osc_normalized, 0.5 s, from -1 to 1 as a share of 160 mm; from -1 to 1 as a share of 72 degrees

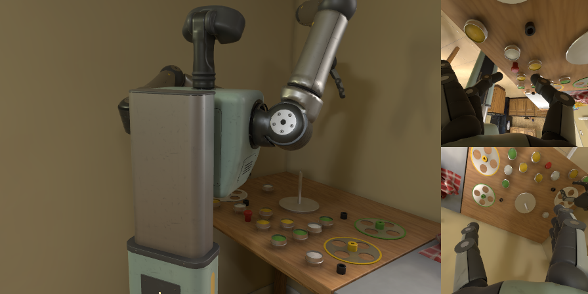R 508 -237 489, 0 0 -100, 0 100 0, 126, tips 0 -75 145, 23 74 147, 0 74 147, -23 74 147. L 505 67 153, -40 -25 -88, 55 -84 0, 49, tips 0 39 145, 23 -102 130, 0 -28 146, -23 -102 130. Base. Camera -836 -468 582, 88 41 -22, 42 -91 1

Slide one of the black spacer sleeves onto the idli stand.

[-0.001, 0.002, 0.001, 0.000, 0.000, 0.000, -1.00, 0.000, 0.000, 0.000, 0.000, 0.000, 0.000, 0.000, 0.000, 0.000, 0.000, 0.000, 0.000, 0.117, -0.092, -0.501, -0.049, 0.059, 0.090, 0.18, 0.000, -0.023, -0.007, 0.000, 0.000, 0.000, 0.000, 0.000, 0.000, 0.000, 0.000, 0.000, 0.000, 0.000, 0.000]
